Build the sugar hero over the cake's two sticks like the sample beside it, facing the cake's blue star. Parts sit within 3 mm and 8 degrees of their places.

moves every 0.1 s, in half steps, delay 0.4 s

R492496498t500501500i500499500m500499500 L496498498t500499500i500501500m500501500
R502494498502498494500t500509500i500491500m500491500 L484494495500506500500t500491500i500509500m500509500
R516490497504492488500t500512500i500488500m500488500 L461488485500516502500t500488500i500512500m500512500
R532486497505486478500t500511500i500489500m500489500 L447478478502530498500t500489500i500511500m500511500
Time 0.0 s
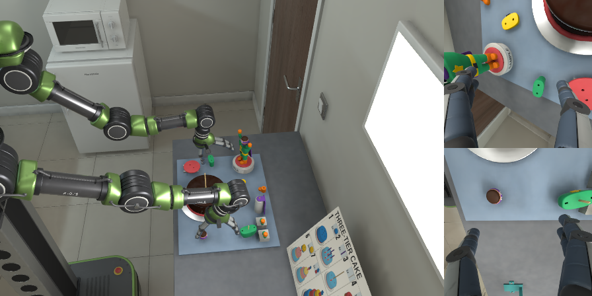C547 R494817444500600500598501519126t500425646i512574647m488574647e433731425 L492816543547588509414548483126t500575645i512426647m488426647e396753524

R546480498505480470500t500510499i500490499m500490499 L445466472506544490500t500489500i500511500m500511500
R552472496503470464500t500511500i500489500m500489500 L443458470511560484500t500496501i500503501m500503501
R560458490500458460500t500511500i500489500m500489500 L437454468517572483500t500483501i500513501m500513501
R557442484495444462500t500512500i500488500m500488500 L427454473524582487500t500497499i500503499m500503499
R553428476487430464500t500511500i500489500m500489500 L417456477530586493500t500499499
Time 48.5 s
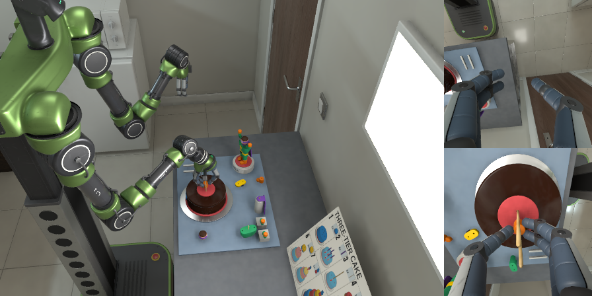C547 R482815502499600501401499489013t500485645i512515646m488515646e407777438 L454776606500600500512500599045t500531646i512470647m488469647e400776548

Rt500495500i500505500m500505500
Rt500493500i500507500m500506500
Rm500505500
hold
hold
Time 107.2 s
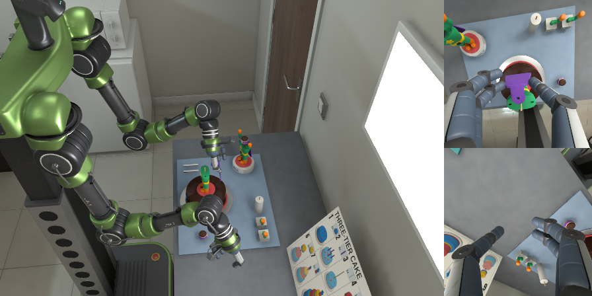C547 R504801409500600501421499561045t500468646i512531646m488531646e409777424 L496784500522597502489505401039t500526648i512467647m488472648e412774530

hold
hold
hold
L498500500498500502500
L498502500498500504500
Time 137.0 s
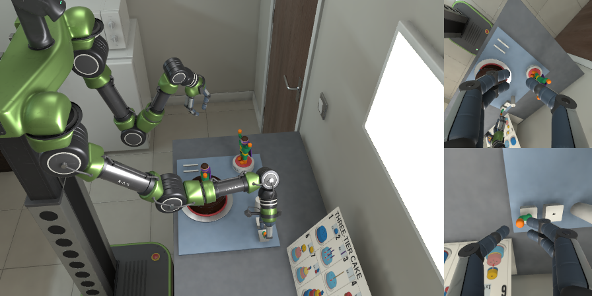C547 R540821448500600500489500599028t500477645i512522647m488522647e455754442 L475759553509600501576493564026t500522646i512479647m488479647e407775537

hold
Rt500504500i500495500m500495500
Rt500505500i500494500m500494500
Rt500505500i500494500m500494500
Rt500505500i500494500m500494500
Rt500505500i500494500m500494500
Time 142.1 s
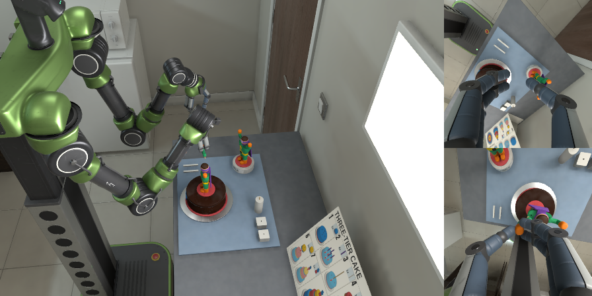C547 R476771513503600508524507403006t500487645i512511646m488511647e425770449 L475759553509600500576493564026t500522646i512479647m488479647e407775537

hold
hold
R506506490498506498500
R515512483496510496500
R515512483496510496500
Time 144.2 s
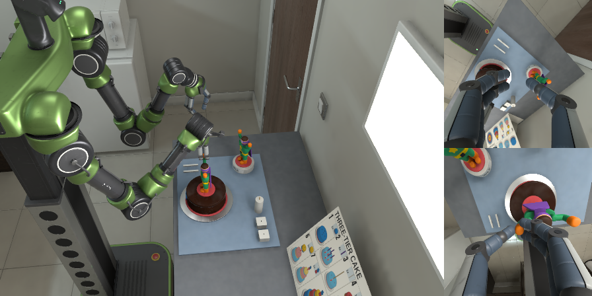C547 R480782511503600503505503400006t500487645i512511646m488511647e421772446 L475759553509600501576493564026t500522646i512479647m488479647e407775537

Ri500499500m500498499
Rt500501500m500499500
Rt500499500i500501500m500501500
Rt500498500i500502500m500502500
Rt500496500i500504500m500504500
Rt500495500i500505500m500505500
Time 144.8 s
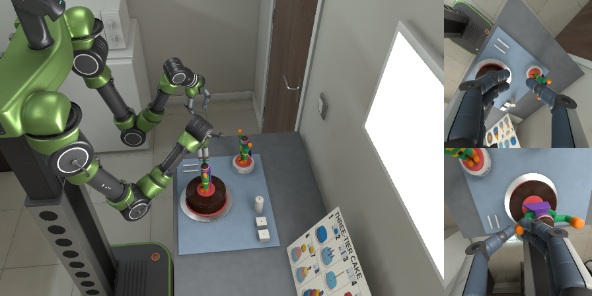C547 R480783511503600503505503400006t500487645i512511647m488511647e421772445 L475759553509600501576493564026t500522646i512479647m488479647e407775537

Rt500494500i500508500m500508500
Rt500495500
hold
hold
hold
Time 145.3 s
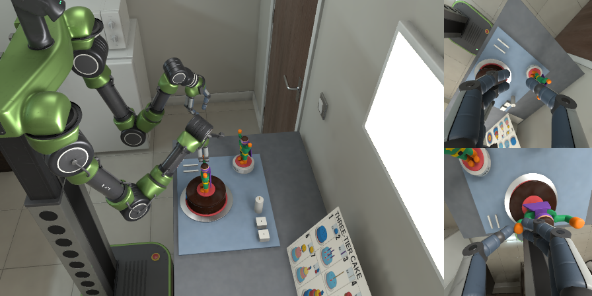C547 R480783511503600503505503400018t500482645i512516647m488517647e421772445 L475759553509600501576493564026t500522646i512479647m488479647e407775537

Rt500499500
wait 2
R498482498
R500462496
R505436482502500496500
R511418464506502492500
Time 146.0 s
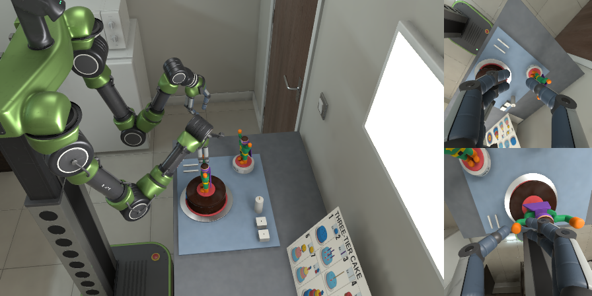C547 R480783511503600503505503400025t500478645i512521647m488521647e421772445 L475759553509600501576493564026t500522646i512479647m488479647e407775537

R518406443507504486500
R523400429509504482500
R527398423509504480500
R525406423509504482500
R522432435507502486500
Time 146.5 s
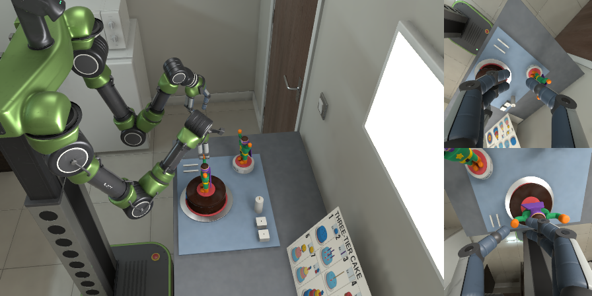C547 R482772507506600505505505400026t500478645i512521647m488521647e425771446 L475759553509600500576493564026t500522646i512479647m488479647e407775537

R516462451504502490500
hold
R502494488
hold
hold
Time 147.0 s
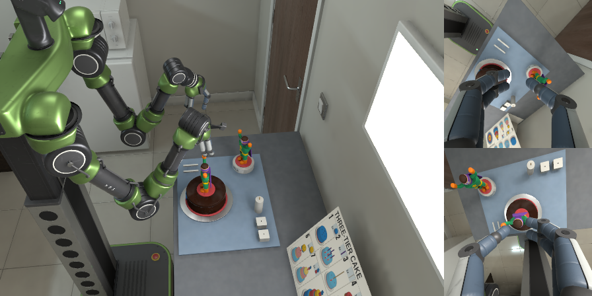C547 R488753492519597512503512401026t500478645i512521647m488521647e431769443 L475759553509600501576493564026t500522646i512479647m488479647e407775537

hold
hold
hold
R498500498
hold
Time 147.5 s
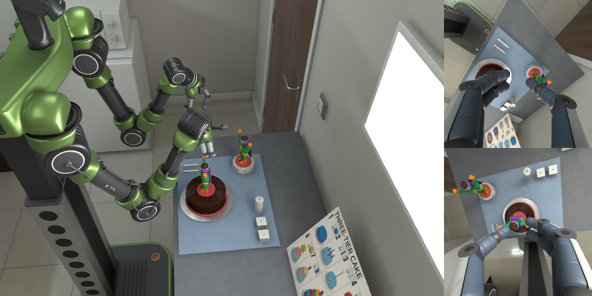C547 R489752490521597512503512401026t500478645i512521647m488521647e431769443 L475759553509600501576493564026t500522646i512479647m488479647e407775537

hold
R498500498
hold
hold
hold
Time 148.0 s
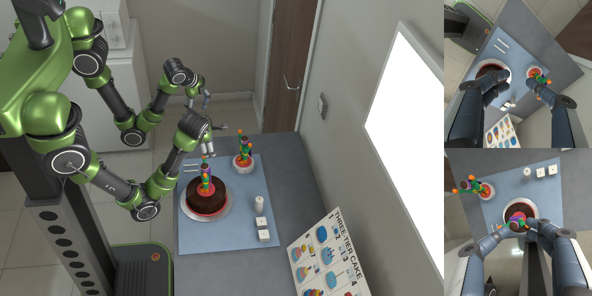C547 R489752490521597512503512401026t500478645i512521647m488521647e431769443 L475759553509600501576493564026t500522646i512479647m488479647e407775537

done
